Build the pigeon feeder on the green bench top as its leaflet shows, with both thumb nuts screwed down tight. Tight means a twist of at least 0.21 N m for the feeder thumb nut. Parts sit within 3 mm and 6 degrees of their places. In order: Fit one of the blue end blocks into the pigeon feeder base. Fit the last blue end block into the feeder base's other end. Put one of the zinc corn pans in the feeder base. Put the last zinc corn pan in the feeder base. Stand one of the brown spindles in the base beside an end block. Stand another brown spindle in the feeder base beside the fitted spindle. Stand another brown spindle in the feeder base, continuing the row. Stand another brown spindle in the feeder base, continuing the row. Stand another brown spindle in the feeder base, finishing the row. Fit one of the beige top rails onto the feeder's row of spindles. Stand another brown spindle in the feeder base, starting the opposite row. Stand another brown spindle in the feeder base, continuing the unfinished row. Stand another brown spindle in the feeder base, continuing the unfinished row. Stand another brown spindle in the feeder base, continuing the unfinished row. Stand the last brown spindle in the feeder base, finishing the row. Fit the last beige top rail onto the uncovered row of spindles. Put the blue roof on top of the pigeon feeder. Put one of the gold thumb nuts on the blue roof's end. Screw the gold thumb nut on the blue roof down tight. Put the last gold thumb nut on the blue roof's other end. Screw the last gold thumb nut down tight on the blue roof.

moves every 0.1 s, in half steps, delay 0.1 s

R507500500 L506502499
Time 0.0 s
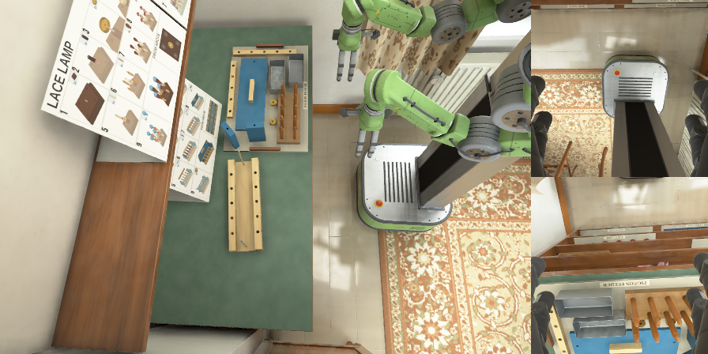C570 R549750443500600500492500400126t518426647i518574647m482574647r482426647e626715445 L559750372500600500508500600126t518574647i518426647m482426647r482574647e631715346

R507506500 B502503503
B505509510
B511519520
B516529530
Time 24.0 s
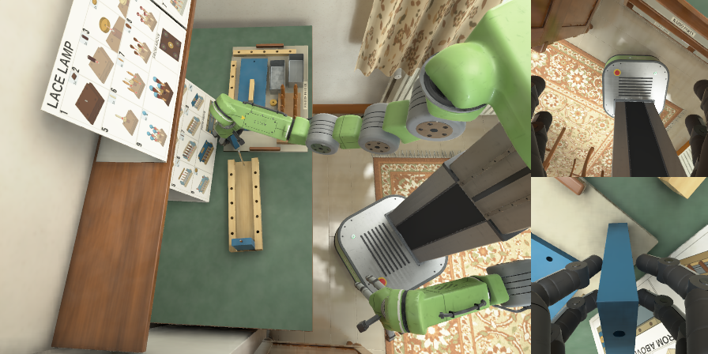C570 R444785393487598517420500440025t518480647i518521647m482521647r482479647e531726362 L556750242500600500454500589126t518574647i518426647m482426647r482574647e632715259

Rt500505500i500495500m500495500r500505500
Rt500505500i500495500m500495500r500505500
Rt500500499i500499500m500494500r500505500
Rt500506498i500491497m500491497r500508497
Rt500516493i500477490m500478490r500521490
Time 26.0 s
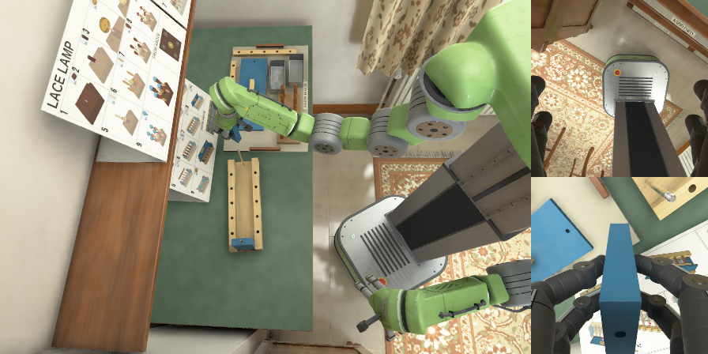C570 R450757385484598511449501414015t519485646i518516646m482516646r482484646e533723361 L556750242500600500454500589126t518574647i518426647m482426647r482574647e632715259

R534454429499428502500
R524486442499446502500
R514502459499464502500
R508506479497480501500
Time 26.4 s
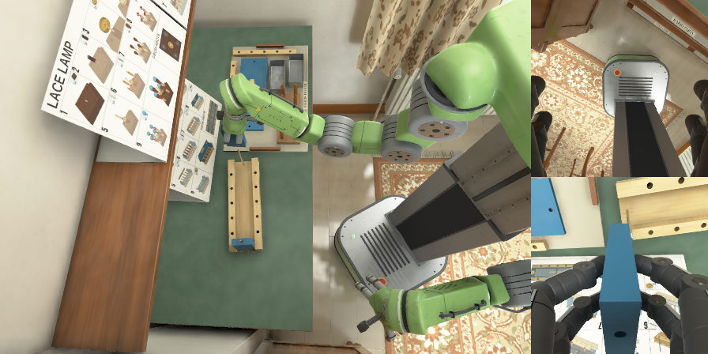C570 R456746371479598502496501400015t519485646i518516646m482516646r482484646e539721357 L557750242500600500454500589126t518574647i518426647m482426647r482574647e632715259

R507502493
hold
hold
hold
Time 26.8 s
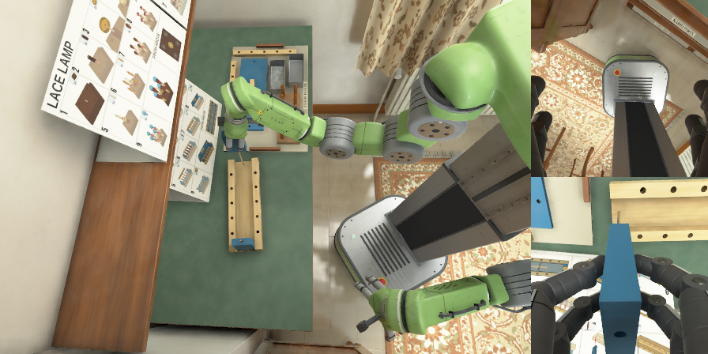C570 R456746368479598499505500400015t519485646i518516646m482516646r482484646e540721356 L556750242500600500454500589126t518574647i518426647m482426647r482574647e632715259

R507506500501498498500
R509512501
R509516501
R506516501500498500500
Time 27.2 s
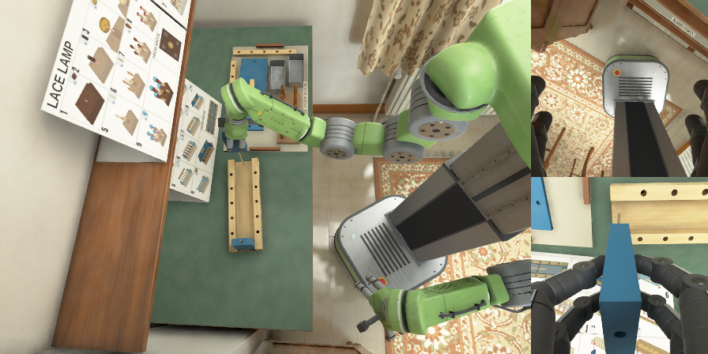C570 R456748368480598499506500400015t519485646i518516646m482516646r482484646e540722356 L556750242500600500454500589126t518574647i518426647m482426647r482574647e632715259

R506518501
R507520500
R507520500
R507518500
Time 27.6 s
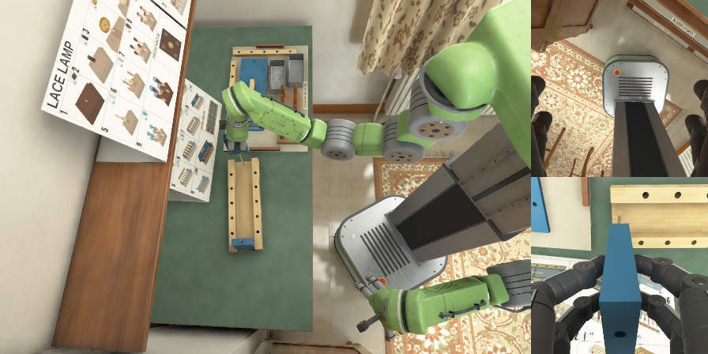C570 R456752368480598499507500400015t519485646i518516646m482516646r482484646e541724356 L556750242500600500454500589126t518574647i518426647m482426647r482574647e632715259

R506510501
hold
hold
hold
hold
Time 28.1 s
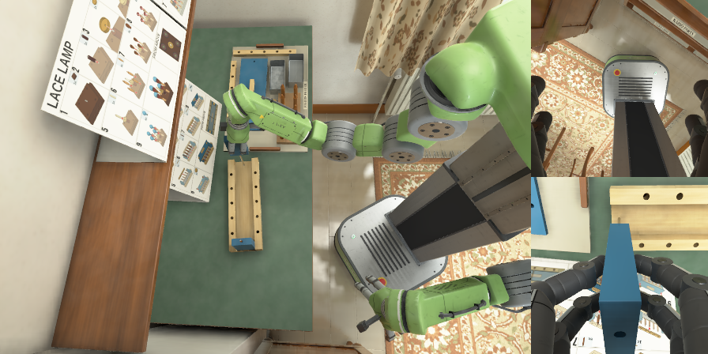C570 R456754368480598499507500400015t519485646i518516646m482516646r482484646e541726356 L556750242500600500454500589126t518574647i518426647m482426647r482574647e632715259

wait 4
R507522500
R507550500
R507574500
R504582500
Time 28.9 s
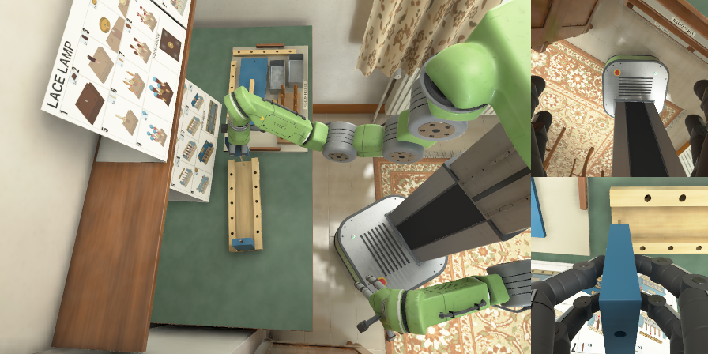C570 R456759368480598499507500400015t519485646i518516646m482515646r482484646e542728356 L556750242500600500454500589126t518574647i518426647m482426647r482574647e632715259

R507580500
R507566500
R507546500
R506530499
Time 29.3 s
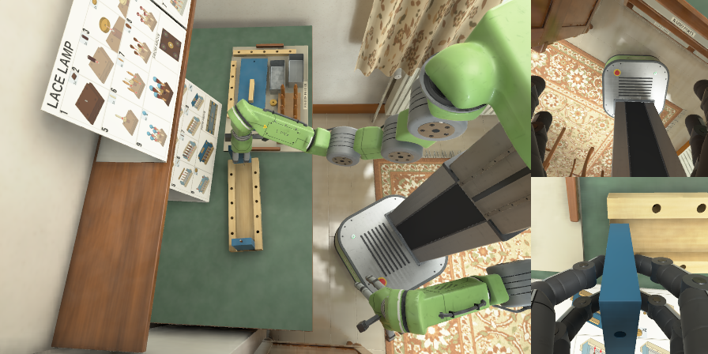C570 R456775368480598499507500400015t519485646i518516646m482515646r482484646e545733355 L556750242500600500454500589126t518574647i518426647m482426647r482574647e632715259

R506516499
hold
hold
hold
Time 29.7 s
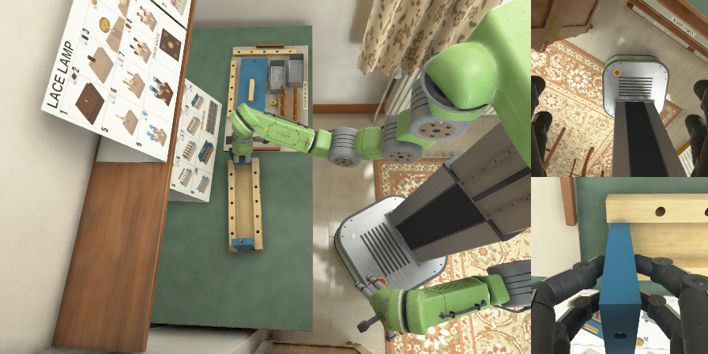C570 R456778368480598499507500400015t519485646i518516646m482515646r482484646e546734355 L557750242500600500454500589126t518574647i518426647m482426647r482574647e632715259

R507502500
R507496500
R509496501
hold
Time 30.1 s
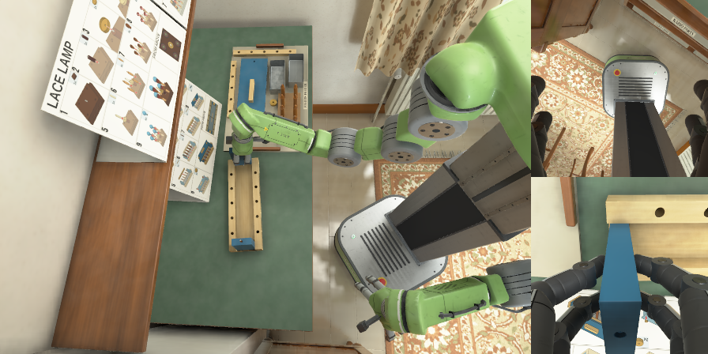C570 R456777368480598499507500400015t519485646i518516646m482515646r482484646e546734355 L556750242500600500454500589126t518574647i518426647m482426647r482574647e632715259

R507500500 L509502501
R507504500
R507506500
R507508500
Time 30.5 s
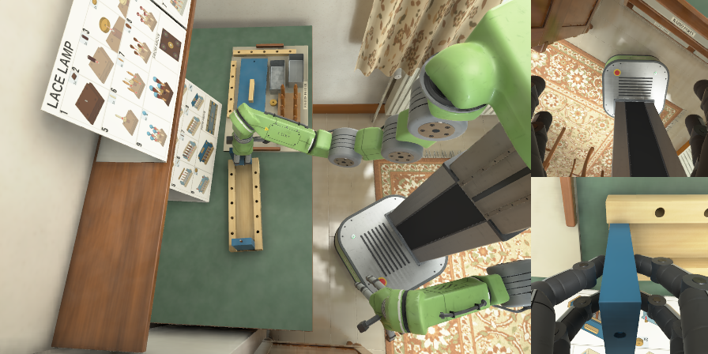C570 R456778368480598499507500400015t519485646i518516646m482515646r482484646e546735355 L557750242500600500454500589126t518574647i518426647m482426647r482574647e632715259

hold
hold
R507502500
R507496500
R504496500
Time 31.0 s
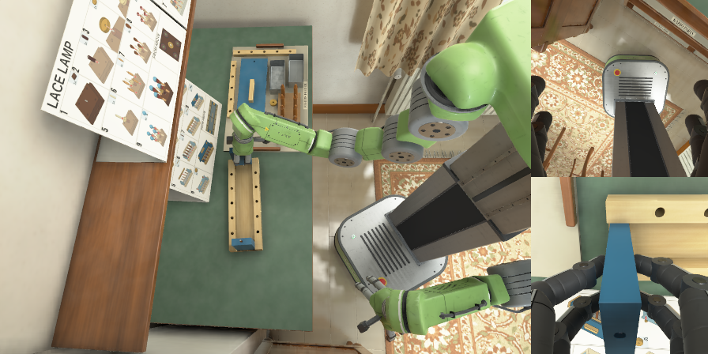C570 R456778368480598499507500400015t518485646i518516646m482515646r482484646e546735355 L557750242500600500454500589126t518574647i518426647m482426647r482574647e632715259

R502496501
R502500501
R504504500
R504506500
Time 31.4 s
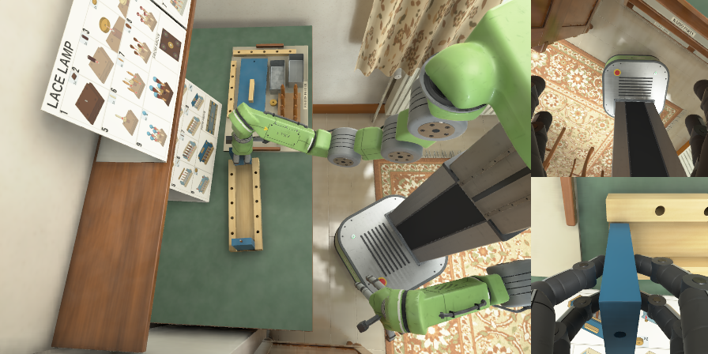C570 R456778368480598499507500400015t519485646i518516646m482516646r482484646e546734355 L557750242500600500454500589126t518574647i518426647m482426647r482574647e632715259

R504508500
hold
hold
hold
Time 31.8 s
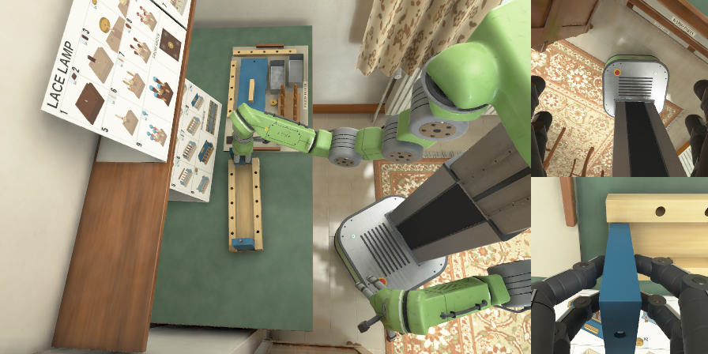C570 R456778368480598499507500400015t519485646i518516646m482515646r482484646e546734355 L557750242500600500454500589126t518574647i518426647m482426647r482574647e632715259

R504502500
R504496500
R507496500
R509496501
R509500501
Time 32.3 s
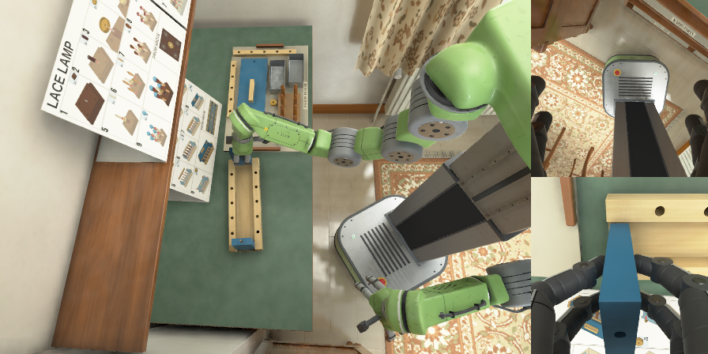C570 R456777368480598499507500400015t519485646i518516646m482515646r482484646e546734355 L556750242500600500454500589126t518574647i518426647m482426647r482574647e632715259

R509502501
R507506500
R506508501
hold
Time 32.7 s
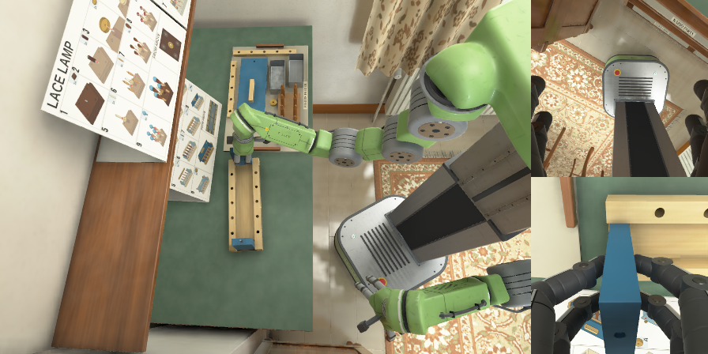C570 R457778368480598499507500400015t519485646i518516646m482515646r482484646e547735355 L557750242500600500454500589126t518574647i518426647m482426647r482574647e632715259

hold
hold
R507502500
R507496500
R502496501
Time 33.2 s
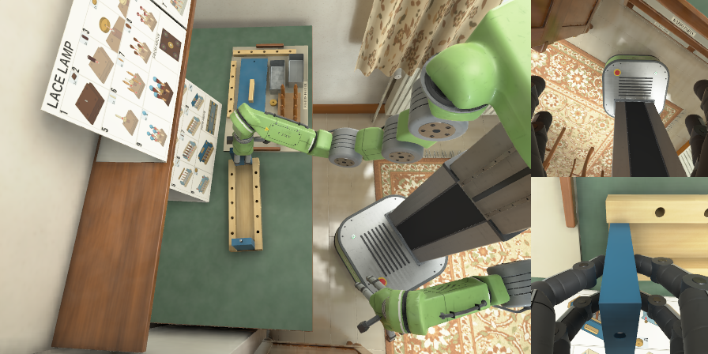C570 R457778368480598499507500400015t519485646i518516646m482515646r482484646e547735355 L557750242500600500454500589126t518574647i518426647m482426647r482574647e632715259

R497496501
R500500500
R503504499
R504506500
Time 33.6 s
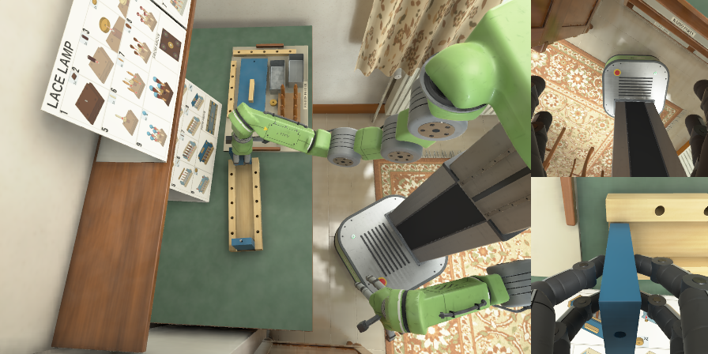C570 R456777368480598499507500400015t519485646i518516646m482515646r482484646e546734355 L556750242500600500454500589126t518574647i518426647m482426647r482574647e632715259

R504506500
R504508500
hold
hold
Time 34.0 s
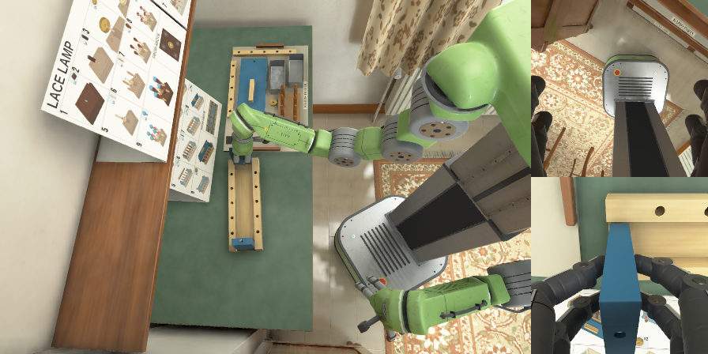C570 R456778368480598499507500400015t519485646i518516646m482515646r482484646e546734355 L557750242500600500454500589126t518574647i518426647m482426647r482574647e632715259

R503502499
R504496500
R506496501
R509498501
R509500501
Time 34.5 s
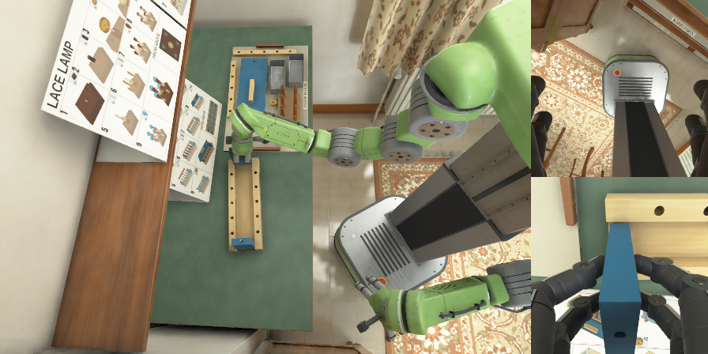C570 R456777368480598499507500400015t519485646i518516646m482515646r482484646e546734355 L556750242500600500454500589126t518574647i518426647m482426647r482574647e632715259

R507502500
R506504501
R504506500
hold
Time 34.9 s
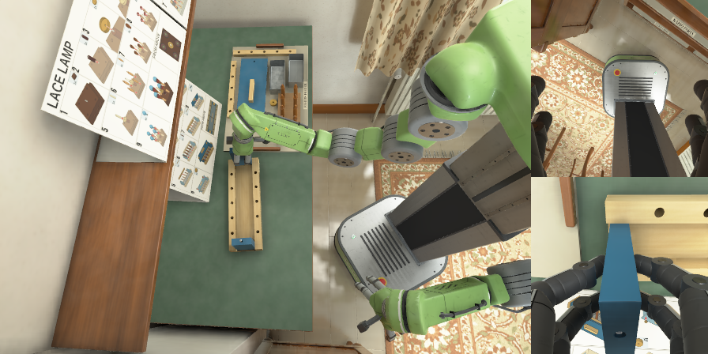C570 R456778368480598499507500400015t519485646i518516646m482515646r482484646e546735355 L557750242500600500454500589126t518574647i518426647m482426647r482574647e632715259

hold
R506500501
hold
hold
hold
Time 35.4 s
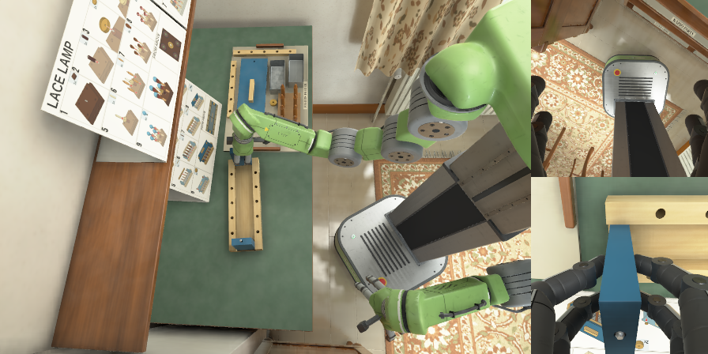C570 R456779368480598499507500400015t519485646i518516646m482515646r482484646e547735355 L556750242500600500454500589126t518574647i518426647m482426647r482574647e632715259

R506510499
R506522499
R504530500
R506528501t500518492i500473487m500473487r500527487
R506516501t500506498i500490497m500490497r500510497
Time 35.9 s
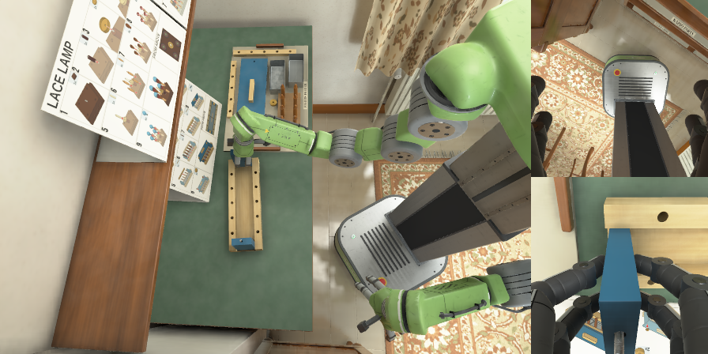C570 R456783368480598499507500400015t519485646i518516646m482515646r482484646e547736355 L556750242500600500454500589126t518574647i518426647m482426647r482574647e632715259

Rt500499500i500501500m500501500r500499500
Rt500499500i500501500m500501500
R506502499t500499500i500501500m500501500r500499500
Rt500498500i500501500m500501500r500499500
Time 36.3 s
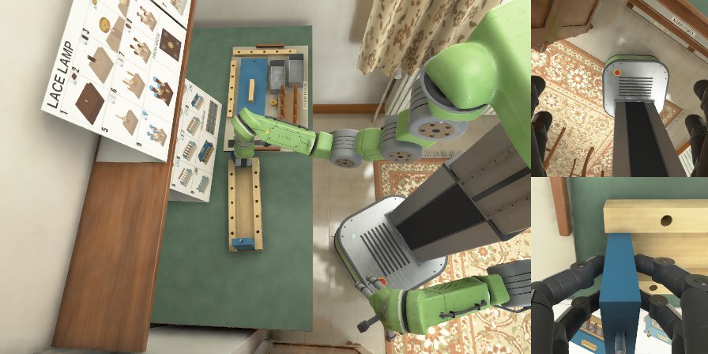C570 R456784368480598499507500400020t519483646i518519647m482518647r482482646e547736355 L557750242500600500454500589126t518574647i518426647m482426647r482574647e632715259

Rt500495500i500505500m500506500r500495500
Rt500494500i500506500m500506500r500494500
Ri500504500
Rr500498500
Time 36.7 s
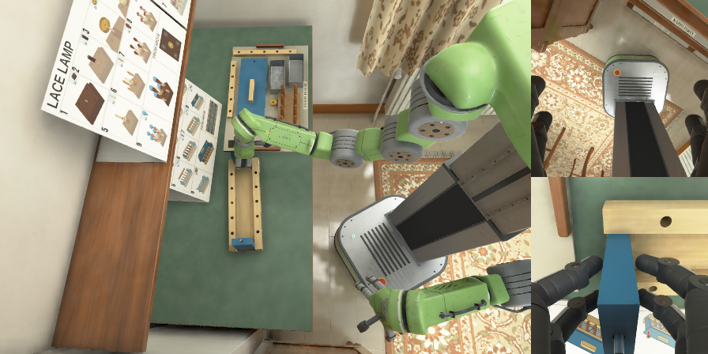C570 R457785368480598499507500400031t519477647i518524647m482523647r482476646e548736354 L556750242500600500454500589126t518574647i518426647m482426647r482574647e632715259

R504496500
R504480500
R504462500
R504448500
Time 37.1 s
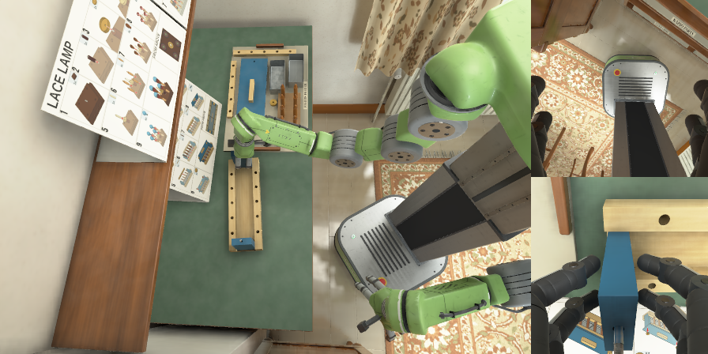C570 R456782368480598499507500400032t519476647i518524647m482524647r482476646e547736354 L556750242500600500454500589126t518574647i518426647m482426647r482574647e632715259

R506442501t500497500i500503500m500503500r500497500
R507434504498502499500t500492500i500509500m500508500r500492500
R511430509498506499500t500487500i500514500m500513500r500486500
R524430526497516498500t500485500i500516500m500516500r500484500
